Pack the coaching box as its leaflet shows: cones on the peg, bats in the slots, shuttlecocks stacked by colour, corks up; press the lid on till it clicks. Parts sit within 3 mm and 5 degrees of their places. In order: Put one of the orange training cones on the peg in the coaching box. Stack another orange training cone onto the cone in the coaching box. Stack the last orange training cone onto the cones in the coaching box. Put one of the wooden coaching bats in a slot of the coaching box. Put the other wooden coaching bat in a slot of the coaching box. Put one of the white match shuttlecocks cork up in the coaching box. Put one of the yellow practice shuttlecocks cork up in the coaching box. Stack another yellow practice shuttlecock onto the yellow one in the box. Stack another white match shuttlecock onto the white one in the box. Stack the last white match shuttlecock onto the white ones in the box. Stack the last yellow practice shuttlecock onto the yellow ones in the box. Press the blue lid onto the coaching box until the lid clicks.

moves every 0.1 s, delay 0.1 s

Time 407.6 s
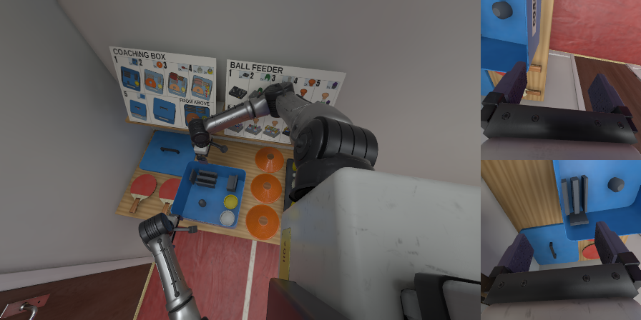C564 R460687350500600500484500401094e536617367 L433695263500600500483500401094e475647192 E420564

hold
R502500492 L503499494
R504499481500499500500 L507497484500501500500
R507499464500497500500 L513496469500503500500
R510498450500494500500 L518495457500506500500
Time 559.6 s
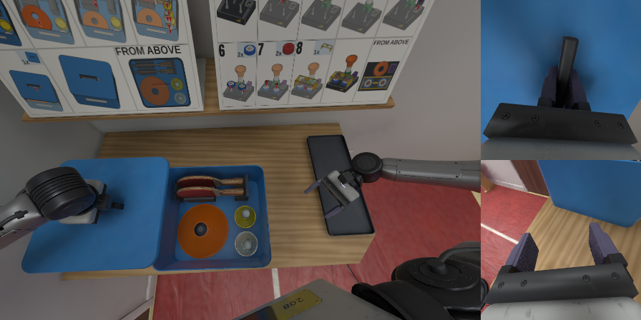C567 R559641273425541448443500582078e652573267 L406623268466594499496499600015e365571208 E479567

L562492515e524493562
Re499500500 L563494516e531478565
L562495514e536477562
L562498508e540479557
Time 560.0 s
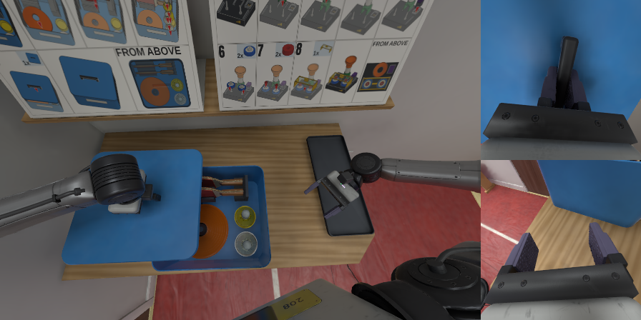C567 R559641273425541448443501582078e651573267 L432620274466594499496500600015e375567233 E479567

L563501502e545487553
L561503499e545497547
L557505497e546505541
L545504496e537504530
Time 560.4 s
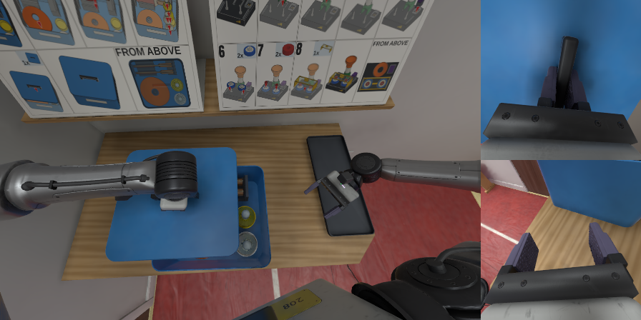C567 R559641273425541448443500582078e651573267 L458621275466594499496500600015e393562256 E479567

L530503497e527498519
L514502499e513493509
hold
L500500500
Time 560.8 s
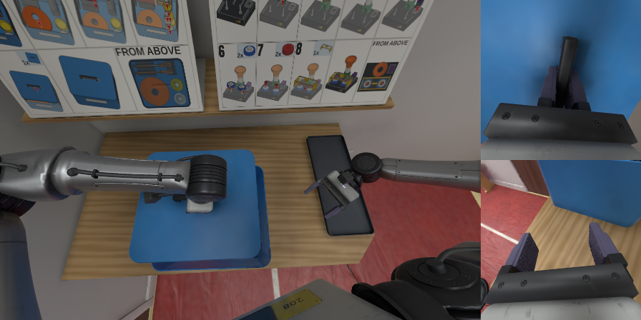C567 R559641273425541448443500582078e651573267 L469622274466594499496500600015e406562266 E479567

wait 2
L500499500
hold
L499499500
hold
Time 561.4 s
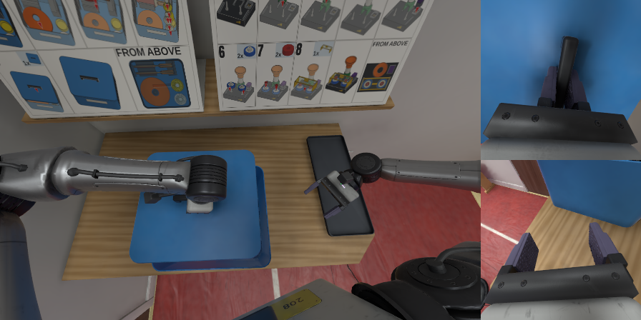C567 R559641273425541448443500582078e651573267 L469622274466594499496500600015e406562266 E479567

hold
L500499500
hold
L503502497
L509507492
L516509488
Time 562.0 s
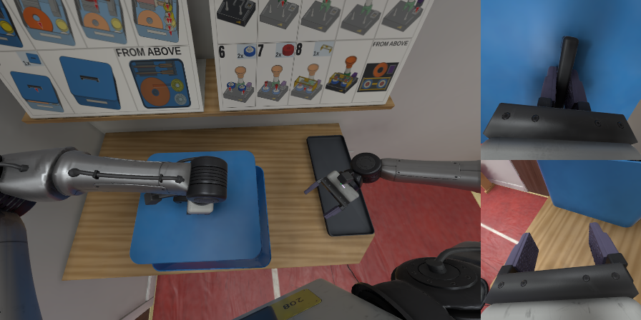C567 R559641273425541448443500582078e651573267 L470623273466594499496500600015e406562266 E479567

L520509486
L518509487
L512511490
L506512494
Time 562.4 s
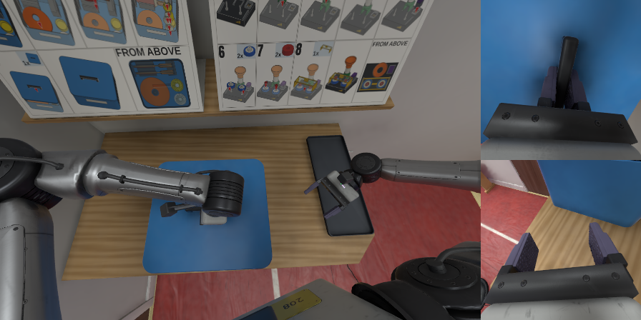C567 R559641273425541448443500582078e651573267 L477627268466594499496500600015e413566270 E479567

L502511498
L501509500
L500507500
L500506500
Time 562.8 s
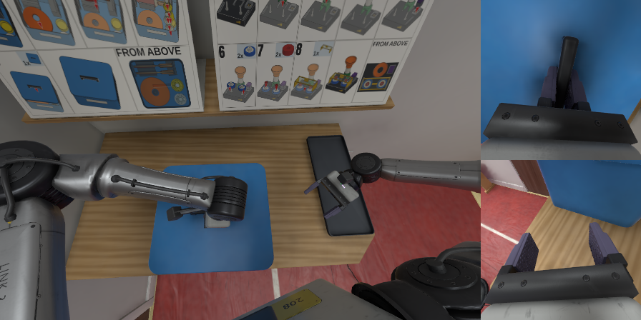C567 R559641273425541448443500582078e651573267 L479632267466594499496500600015e415570271 E479567

L500505500
L500505500
L500505500
L500506500
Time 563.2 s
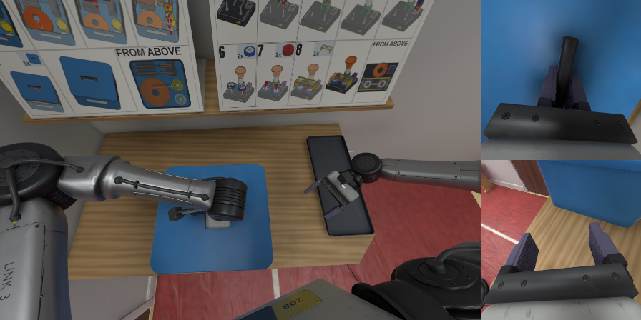C567 R559641273425541448443500582078e651573267 L479634267466594499496500600015e415571271 E479567

L500508500
L500510500
L500510500
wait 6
R502499499
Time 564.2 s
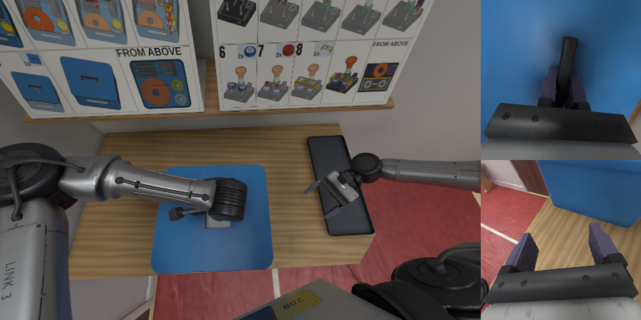C567 R558642273425541448443500582078e652573267 L479634267466594499496500600015e415571271 E479567

hold
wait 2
L500506500
L500502500
R501499500 L500499500
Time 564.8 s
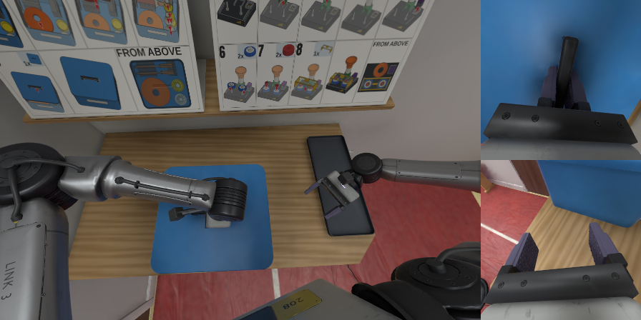C567 R559641273425541448443500582078e652573267 L479634267466594499496500600015e415571271 E479567

L500497500
L501496500
hold
L500496500500500500500
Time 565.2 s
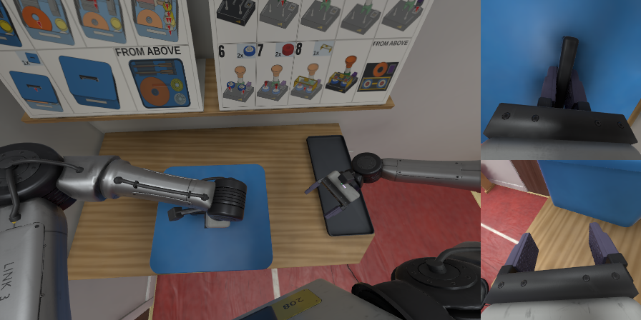C567 R559641273425541448443500582078e651573267 L478634267466594498496500600015e415571271 E479567

hold
L500497501
hold
R499501501
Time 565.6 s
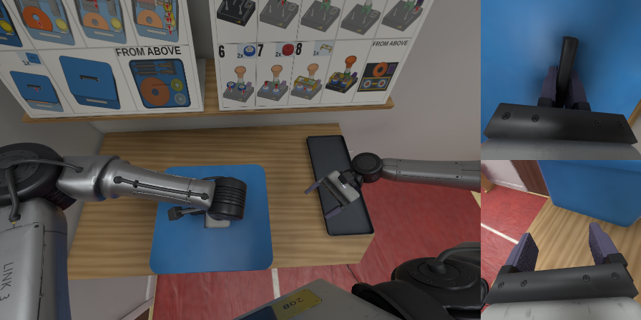C567 R559641273425541448443500582078e651573267 L478634266466594498496501600015e415571271 E479567

R499502501
hold
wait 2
L500498500501500500524
hold
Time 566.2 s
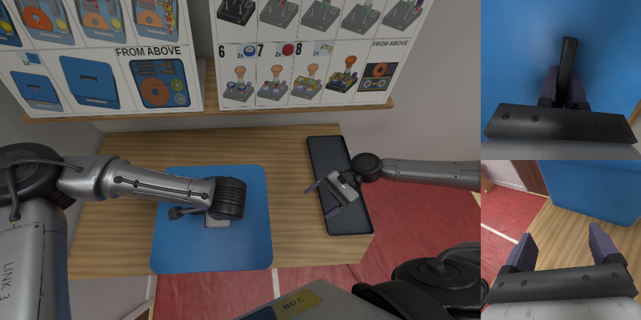C567 R559641273425541448443500582078e651573267 L478634267466594498496501600015e415571271 E479567

hold
hold
hold
hold
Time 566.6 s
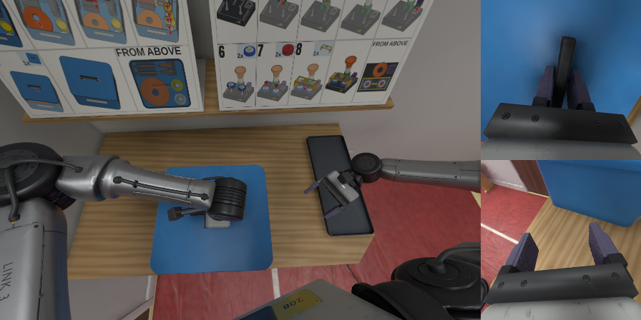C567 R559641273425541448443500582078e651573267 L478633267466594498496500600028e415571271 E479567

hold
hold
L500495500
L500483500
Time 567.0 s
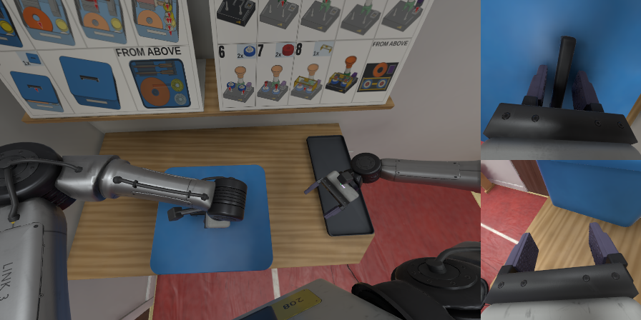C567 R559642273425541448443500582078e651573267 L478633266466594498496500600039e415571271 E479567

L500469499
L500455497e500460498
L500449489e502447496
L501450477e503452494
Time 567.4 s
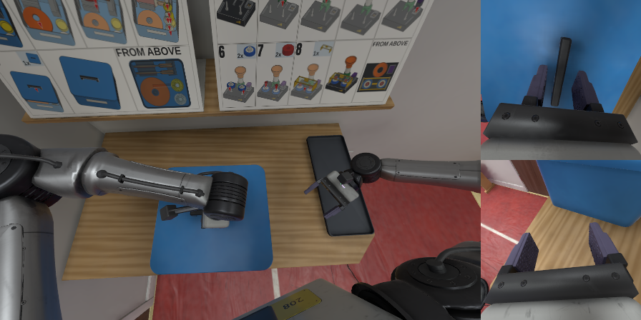C567 R559642273425541448443500582078e651573267 L479621266466594499496500600039e414561271 E479567

L502459471e503465494
L501471475e502476495
L501482485e501488498
L500492494e501496499
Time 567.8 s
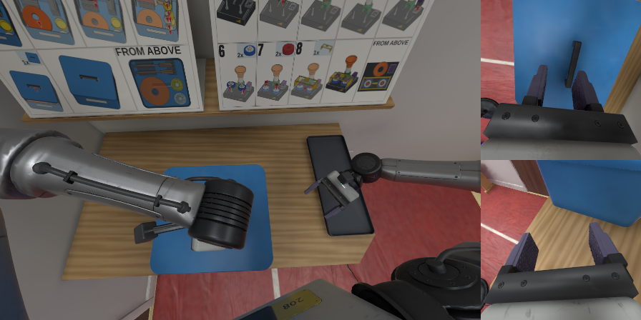C567 R559641273425541448443500582078e651573267 L479603256466594499496500600039e415544268 E479567

hold
hold
hold
hold
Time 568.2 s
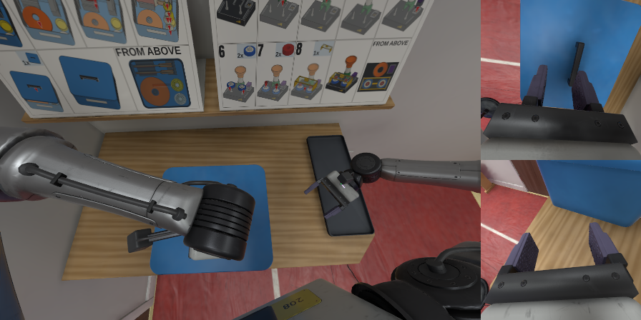C567 R559641273425541448443500582078e651573267 L479601254466594499496500600039e415543268 E479567

hold
hold
hold
hold
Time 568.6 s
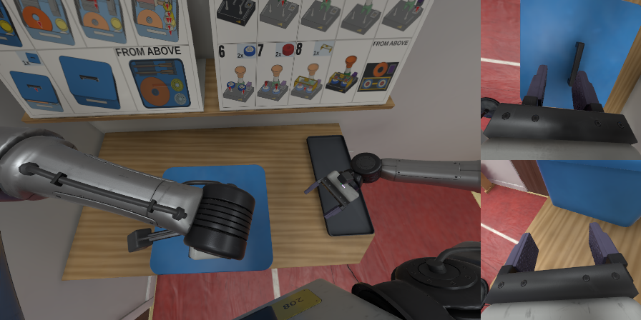C567 R559641273425541448443500582078e651573267 L479601254466594498496500600039e415543268 E479567

hold
hold
hold
hold
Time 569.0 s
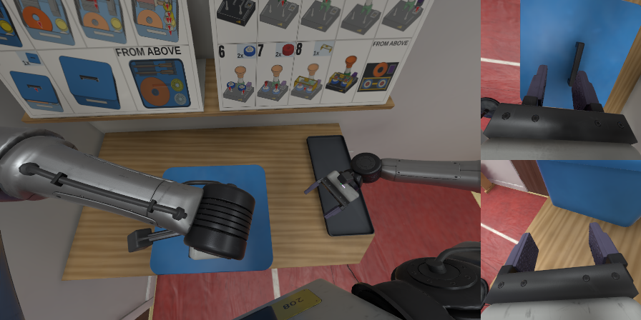C567 R559641273425541448443500582078e651573267 L479601254466594498496500600039e415543268 E479567

done
